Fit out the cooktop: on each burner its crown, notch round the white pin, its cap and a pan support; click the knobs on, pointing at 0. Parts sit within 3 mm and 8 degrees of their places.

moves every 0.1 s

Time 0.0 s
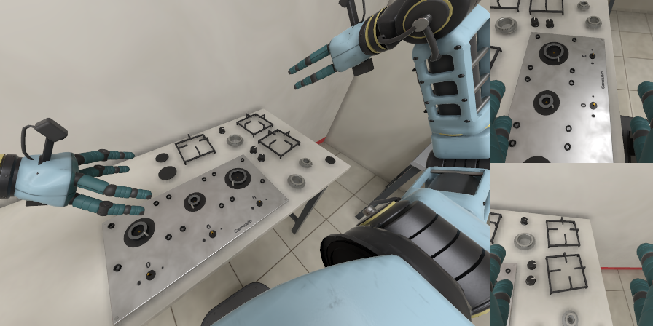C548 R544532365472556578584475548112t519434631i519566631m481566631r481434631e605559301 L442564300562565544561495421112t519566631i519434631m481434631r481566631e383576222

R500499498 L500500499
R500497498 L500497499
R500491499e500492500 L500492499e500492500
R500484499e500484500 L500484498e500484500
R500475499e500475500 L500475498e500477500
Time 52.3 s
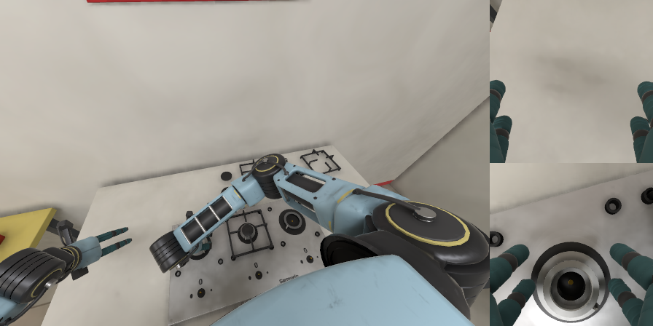C547 R456653301502591542600499498075t518453631i519544632m481546632r481454632e518582317 L391632288476587544587500549112t519566631i519434631m481434631r481566631e386580189

R504470514501496501500m500503500
R508470529501491500500r500499500
R513476551502486500500
R517484567502481500500
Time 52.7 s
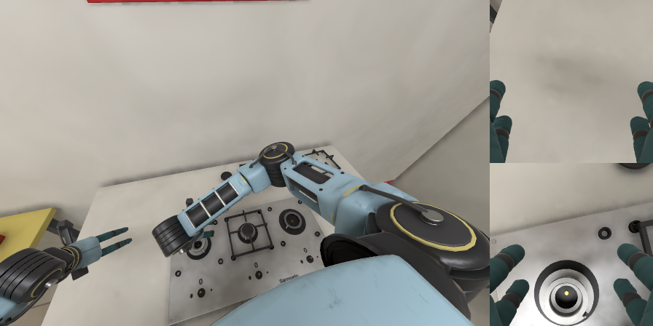C547 R458643309498590543600499507081t518451631i519548631m481549631r481451631e524575323 L391632288476587544587500548112t519566631i519434631m481434631r481566631e386580190

R519490578502478501500
R520494582502477501500
R520496583502477501500
R520499583502477501500
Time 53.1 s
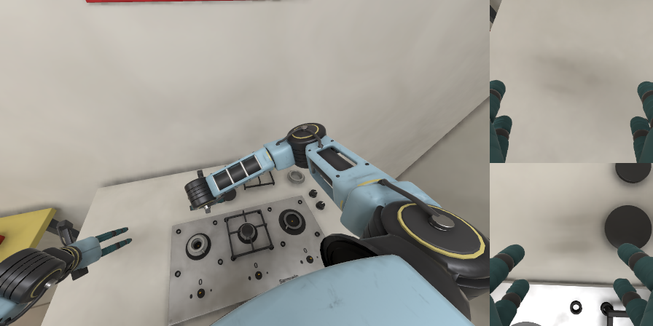C548 R464641336486590542595499533082t518451631i519549631m481549632r481451631e542567330 L390632288476587544587500548112t519566631i519434631m481434631r481566631e385579189

R520501583502477501500
R520504582503477502500
R519505578503478502500
R517507571502480502500
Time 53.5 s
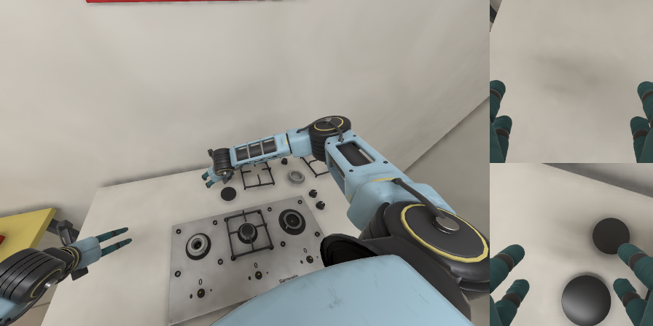C548 R470642364474589538582499557082t518451631i519549631m481549632r481451631e553563331 L390632287476587544587500548112t519566631i519434631m481434631r481566631e385579189

R514506557502484502500
R510504541501489502500
R506502523501494502500
R503500509501497501500
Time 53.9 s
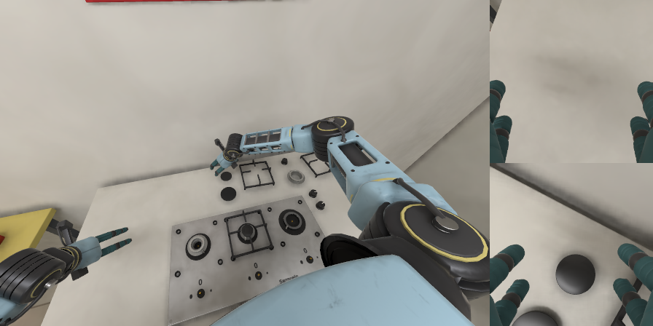C548 R473643381467588534572500569082t518451631i519549631m481549632r481451631e554564331 L390632287476587544587500548112t519566631i519434631m481434631r481566631e385579189

R501500502
hold
hold
R500512499t500505500i500495500m500496500r500504500
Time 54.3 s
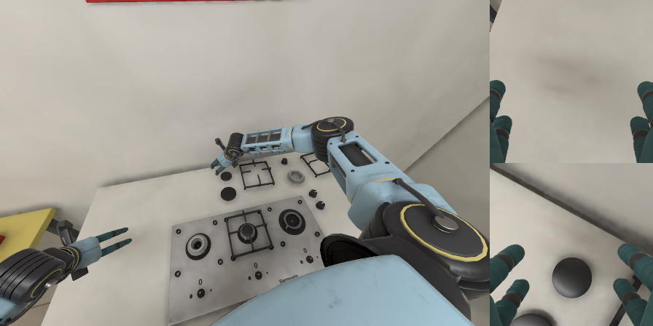C548 R473644382466587535571500570082t518451631i519549631m481549632r481451631e554564331 L390632287476587544587500549112t519566631i519434631m481434631r481566631e385579189

R500524500
R500534500r500504500
R501536500t500502500i500497500m500496500r500504500
R501532499t500503500i500495500m500495500r500505500
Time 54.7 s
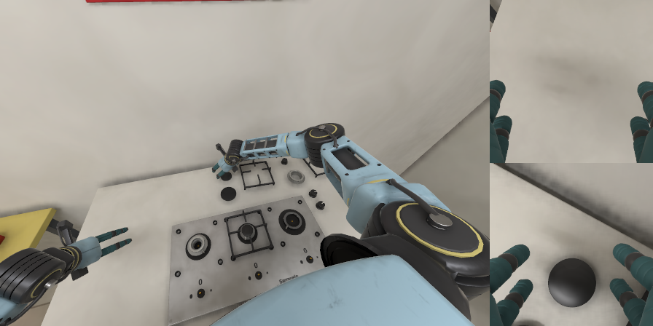C548 R473653382466587535571500570072t518456631i519544631m481545632r481455631e551569330 L390632287476587544587500549112t519566631i519434631m481434631r481566631e385579189

R501525499500500500500t500501500i500499500m500498500r500502500
R501515499t500504500i500494500m500496500r500505500
Rt500499500i500501500m500501500r500499500
Rt500499500r500499500
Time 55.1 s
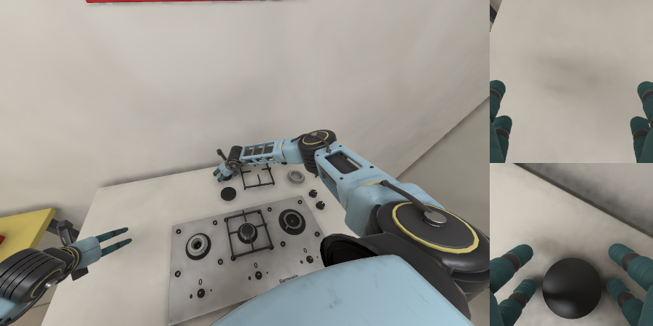C547 R473660382466587535571500570066t518459631i519540631m481542631r481458631e548572329 L390632288476587544587500549112t519566631i519434631m481434631r481566631e385579189

Rm500501500
hold
Rt500506500i500494500m500495500r500505500
R502501499t500512500i500488500m500489500r500512500
Rt500512500i500488500
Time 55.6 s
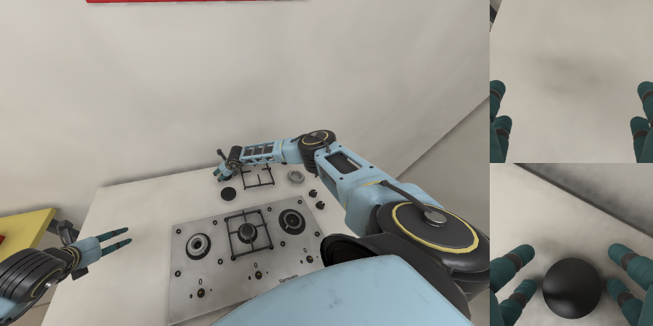C547 R473659382466588535571500570059t518463631i519538631m481541631r481460631e548572329 L390632288476587544587500549112t519566631i519434631m481434631r481566631e385580189

Rt500512500i500488500m500488500r500512500
Rt500512500i500488500m500488500r500512500
Rt500501499i500498499m500496499r500504499
R501501499t500501498i500495498m500491498r500509498
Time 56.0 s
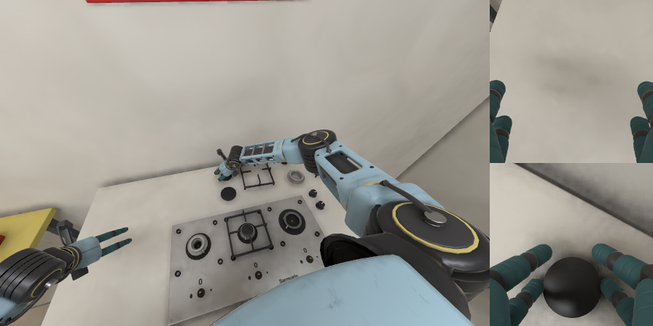C547 R473659382466588535571500570034t518476631i519525631m481536632r481465632e548572329 L390632288476587544587500549112t519566631i519434631m481434631r481566631e385580189

Rt500503498i500491497m500485497r500515497
Rt500507498i500488497m500482497r500518497
Rt500505499
Ri500496498
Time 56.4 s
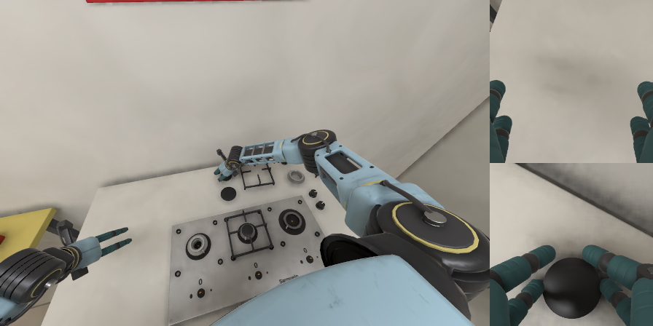C548 R473659382466588535571500570022t518479629i519517629m481535631r481466631e548572329 L390632288476587544587500549112t519566631i519434631m481434631r481566631e385580189

Ri500499499r500517497
R502499500
R502492500
R501483497
R497474484500497500500
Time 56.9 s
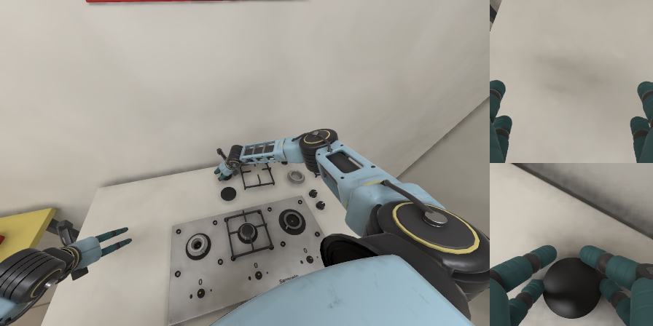C548 R473658382466588535571500570019t518480629i519515627m481535631r481466631e549571329 L390632287476587544587500549112t519566631i519434631m481434631r481566631e385579189

R493470467500493500500e515479505
R489473449500488500500e516480504
R486477435500484500500e515486502
R484483426500482500500e511491501
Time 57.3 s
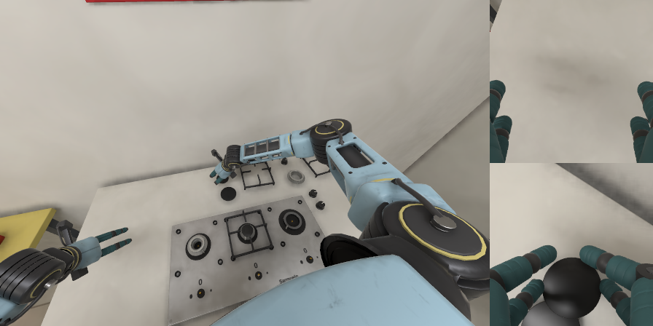C548 R470648368462587531563499578019t518480629i519515627m481535631r481466631e555565330 L390632287476587544587500549112t519566631i519434631m481434631r481566631e385579189

R483485423499482500500e506496500
R483488422499482500500e501499500
R482489422499482500500e495502500
R482492422499481500500e489502501
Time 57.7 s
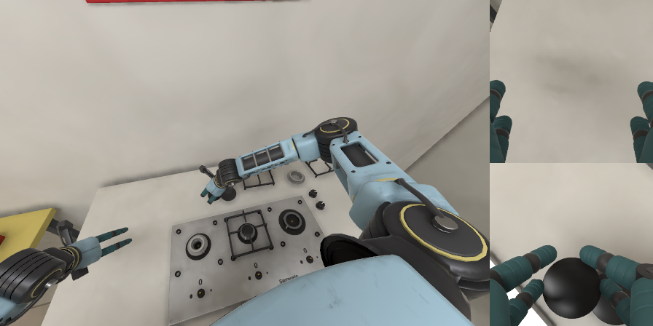C548 R463644342457587523546499589019t518480629i519515627m481535631r481466631e557564330 L390632287476587544587500549112t519566631i519434631m481434631r481566631e385580189

R482493421499481500500e483503501
R483495421499481500500
R483497422499481500500
R484502428500483500500
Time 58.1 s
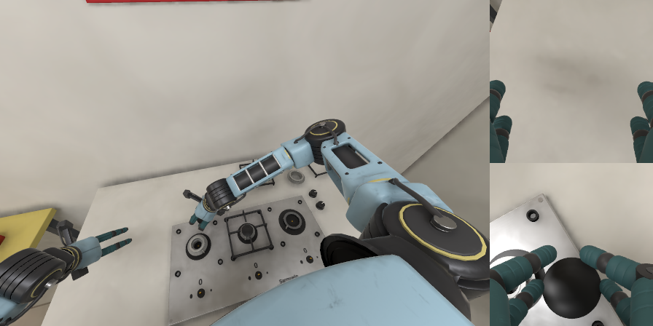C548 R457642315453588512525500597019t518480629i519515627m481534631r481466631e550566331 L390632288476587544587500549112t519566631i519434631m481434631r481566631e385580189

R486507437500485500500
R490514456499489500500
R495517474499493500500
R499514489
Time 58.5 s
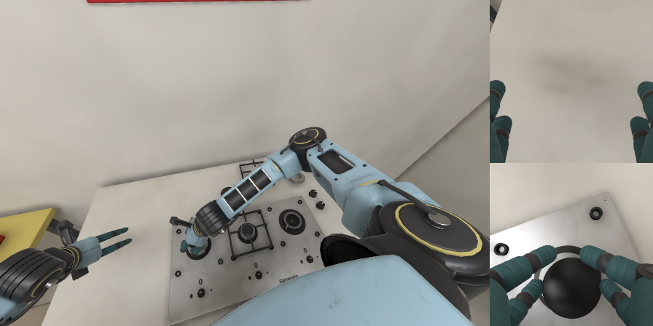C547 R453647298452588505511500599019t518480629i519515627m481534631r481466631e542571329 L391632288476587544587500549112t519566631i519434631m481434631r481566631e386580189

R501507496
hold
hold
hold
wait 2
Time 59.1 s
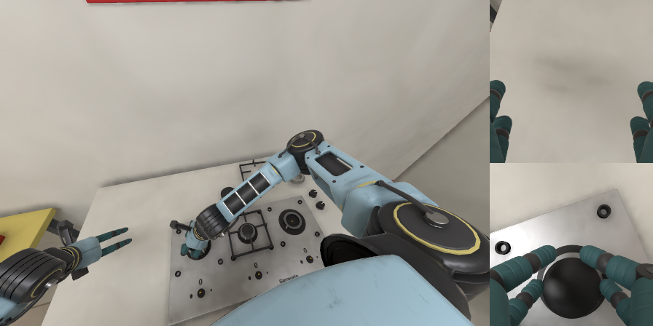C548 R452648297452588505510500600019t518480629i519515627m481534631r481466631e541572328 L390632288476587544587500549112t519566631i519434631m481434631r481566631e385580189

hold
R501502500
R501504500
R501506499
R501506499
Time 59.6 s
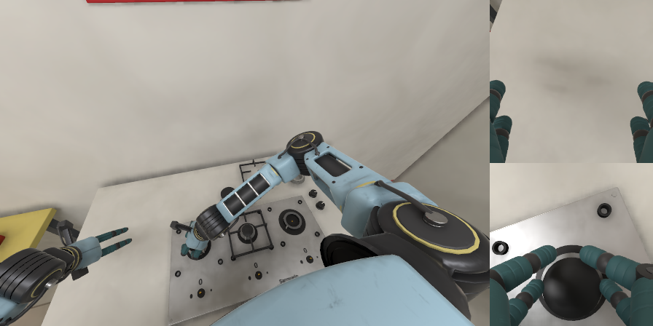C548 R452650297452588505510500600019t518480629i519515627m481534631r481466631e541573328 L390632288476587544587500549112t519566631i519434631m481434631r481566631e385580189

R502506499
R502506500
hold
hold
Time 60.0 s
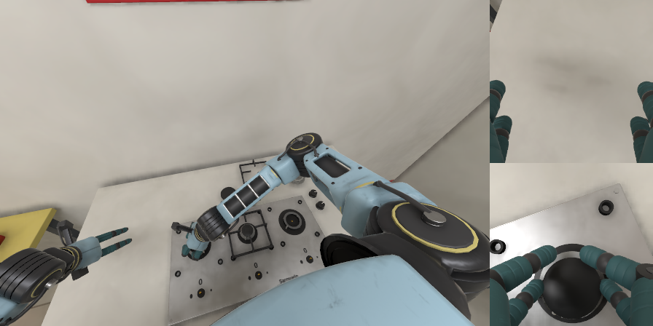C547 R452652297452588505510500600019t518480629i519515627m481535631r481466631e541574328 L390632288476587544587500549112t519566631i519434631m481434631r481566631e385580189

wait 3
R501500500t500494502i500507503m500490499r500510499
Rt500481503i500523505m500504501r500496501
R501498500t500472502i500533503m500515500r500485500
R501489499t500476500i500529501m500517500r500483500
